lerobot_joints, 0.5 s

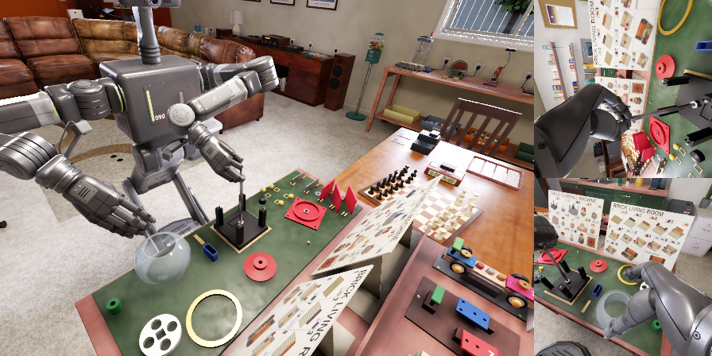R joints 83 89 -77 119 -78 47 -147, 412 -292 244, -5 54 -84, 100 8 0, 96, tips 15 -12 123, 21 106 124, 4 106 125, -13 107 122, -28 104 102. L joints 108 -1 -104 99 56 -102 60, 469 -15 240, 26 66 -71, -93 37 0, 0, tips 16 -39 123, 24 -51 125, 7 -57 125, -9 -41 57, -21 -41 51. Torso joints 303. Base. Camera 918 -409 680, -53 61 -59, 72 69 7
{"right_j1.pos": 82.7, "right_j2.pos": 88.7, "right_j3.pos": -77.0, "right_j4.pos": 118.9, "right_j5.pos": -77.9, "right_j6.pos": 46.7, "right_j7.pos": -147.3, "right_grip.pos": 100, "right_thumb_x.pos": 15.0, "right_thumb_y.pos": -12.1, "right_thumb_z.pos": 123.1, "right_index_x.pos": 21.1, "right_index_y.pos": 105.7, "right_index_z.pos": 124.2, "right_middle_x.pos": 4.0, "right_middle_y.pos": 106.4, "right_middle_z.pos": 125.3, "right_ring_x.pos": -12.5, "right_ring_y.pos": 106.7, "right_ring_z.pos": 121.6, "right_little_x.pos": -28.2, "right_little_y.pos": 104.4, "right_little_z.pos": 102.2, "left_j1.pos": 108.0, "left_j2.pos": -0.7, "left_j3.pos": -104.0, "left_j4.pos": 99.3, "left_j5.pos": 55.8, "left_j6.pos": -102.2, "left_j7.pos": 60.4, "left_grip.pos": 0, "left_thumb_x.pos": 15.9, "left_thumb_y.pos": -39.5, "left_thumb_z.pos": 123.4, "left_index_x.pos": 23.5, "left_index_y.pos": -51.4, "left_index_z.pos": 124.5, "left_middle_x.pos": 7.2, "left_middle_y.pos": -57.3, "left_middle_z.pos": 125.0, "left_ring_x.pos": -9.5, "left_ring_y.pos": -41.0, "left_ring_z.pos": 57.1, "left_little_x.pos": -21.4, "left_little_y.pos": -41.0, "left_little_z.pos": 51.5, "t1.pos": 302.7, "forward.pos": 0.0, "left.pos": 0.0, "turn_left.pos": 0.0}

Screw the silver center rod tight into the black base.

{"right_j1.pos": 82.7, "right_j2.pos": 88.7, "right_j3.pos": -77.0, "right_j4.pos": 118.8, "right_j5.pos": -77.8, "right_j6.pos": 46.7, "right_j7.pos": -147.4, "right_grip.pos": 100, "right_thumb_x.pos": 14.9, "right_thumb_y.pos": -12.0, "right_thumb_z.pos": 123.1, "right_index_x.pos": 21.1, "right_index_y.pos": 105.6, "right_index_z.pos": 124.3, "right_middle_x.pos": 3.9, "right_middle_y.pos": 106.3, "right_middle_z.pos": 125.3, "right_ring_x.pos": -12.6, "right_ring_y.pos": 106.7, "right_ring_z.pos": 121.6, "right_little_x.pos": -28.2, "right_little_y.pos": 104.3, "right_little_z.pos": 102.2, "left_j1.pos": 107.9, "left_j2.pos": 10.7, "left_j3.pos": -103.5, "left_j4.pos": 114.0, "left_j5.pos": 45.6, "left_j6.pos": -87.5, "left_j7.pos": 48.1, "left_grip.pos": 0, "left_thumb_x.pos": 17.9, "left_thumb_y.pos": -66.5, "left_thumb_z.pos": 110.4, "left_index_x.pos": 20.6, "left_index_y.pos": -40.4, "left_index_z.pos": 119.4, "left_middle_x.pos": 4.8, "left_middle_y.pos": -41.0, "left_middle_z.pos": 116.0, "left_ring_x.pos": -10.3, "left_ring_y.pos": -43.7, "left_ring_z.pos": 55.5, "left_little_x.pos": -21.1, "left_little_y.pos": -41.0, "left_little_z.pos": 51.4, "t1.pos": 302.8, "forward.pos": 0.1, "left.pos": 0.0, "turn_left.pos": 0.0}
